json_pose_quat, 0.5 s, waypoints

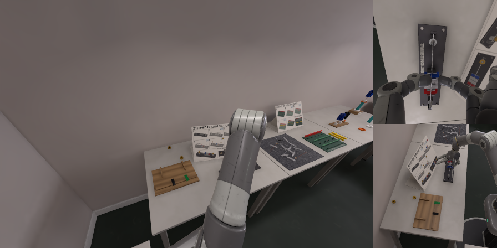R 393 -503 104, 10 -2 -99, 99 -12 11, 13, tips 0 -19 158, 30 125 157, 0 17 160, -30 124 157. Camera 19 116 850, 75 -38 -55, -45 -89 0
{"arm": {"position": [0.393, -0.503, 0.104], "rotation": [0.041, 0.747, 0.662, 0.033], "gripper": 0.013, "thumb": [0.000, -0.019, 0.158], "index": [0.030, 0.125, 0.157], "middle": [0.000, 0.017, 0.160], "ring": [-0.030, 0.124, 0.157]}}

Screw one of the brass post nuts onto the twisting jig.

{"arm": {"position": [0.392, -0.502, 0.106], "rotation": [0.038, 0.747, 0.662, 0.033], "gripper": 0.038, "thumb": [0.000, -0.038, 0.172], "middle": [0.000, 0.037, 0.173], "ring": [-0.030, 0.124, 0.158]}}
